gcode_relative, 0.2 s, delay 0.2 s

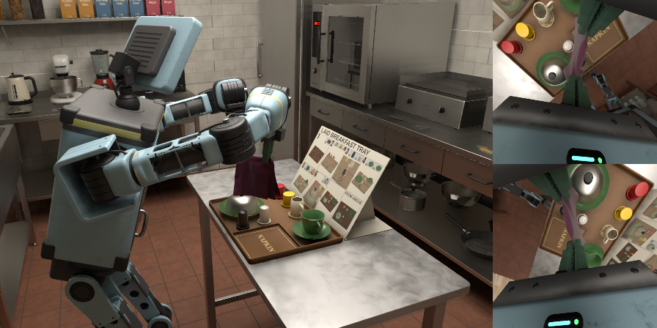R 479 8 265, -13 10 -99, 60 80 0, 3. L 408 60 264, 12 -9 -99, -60 -80 0, 3. Base. Camera 303 -1262 742, 8 93 -36, 100 -10 -3

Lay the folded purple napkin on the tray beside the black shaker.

T1 G91 G1 X13.1 Y-22.4 Z-10.6 A0.1 B0.0 C-7.4 S4.4
T2 G91 G1 X20.2 Y-15.4 Z-10.4 A-0.1 B-0.2 C-7.4 S4.6
